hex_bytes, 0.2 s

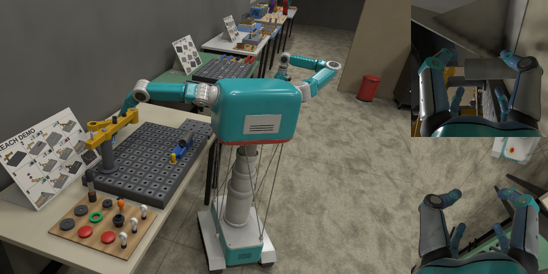R 540 688 1869, -1 100 0, -93 -1 36, 80, tips 0 -47 123, 47 0 123, 0 47 123, -47 0 123. L -496 833 1352, -31 4 -95, -66 71 25, 91, tips 0 52 123, 53 0 124, 0 -52 124, -53 0 124. Base. Camera 868, 4 50 86, 100 -7 0

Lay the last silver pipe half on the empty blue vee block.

8008008008008008005CE8008008008008008008008008008008008007C784289D80080080046B800800800800800800800800800800800800800800800
